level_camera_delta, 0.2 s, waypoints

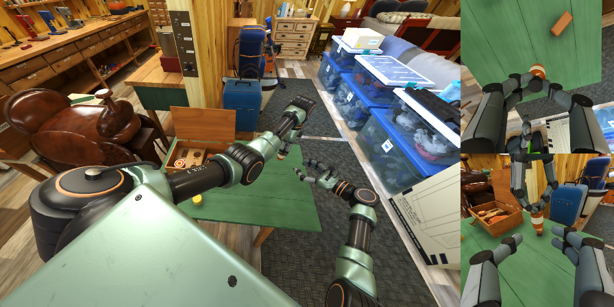R 320 560 395, -56 26 78, 81 1 58, 46, tips 0 -32 145, 12 30 146, -12 31 147. L 258 548 483, 0 100 1, 45 -1 89, 10, tips 0 14 144, 12 -14 146, -12 -12 145. Base. Camera 757, 0 77 64, 100 0 0

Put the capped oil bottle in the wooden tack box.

R501500500500501499501t500499500i500501500m500500500 L502501501500500500490t500481491i500519491m500513495 B500501500
